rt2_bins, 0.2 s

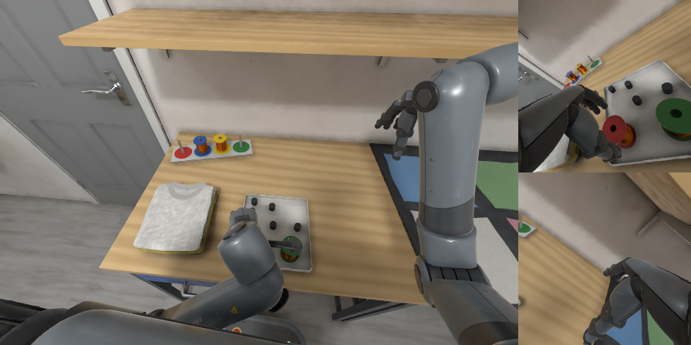R 556 -252 1092, 0 0 -100, 100 0 0, 96, tips 17 -13 122, 29 106 123, 6 107 125, -18 107 121. L 342 68 892, 1 -1 -100, -94 -34 0, 71, tips 17 -3 123, 28 -90 124, 6 -91 124, -13 -40 67. Base. Head 9 49. Camera 128 12 1401, 65 10 -75, 15 -99 0

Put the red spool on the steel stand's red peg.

0 128 128 128 128 128 128 0 128 128 128 128 128 128 128 128 128 128 128 128 128 127 118 128 128 130 70 128 128 128 128 128 128 128 128 128 128 128 128 128 128 128 128 128
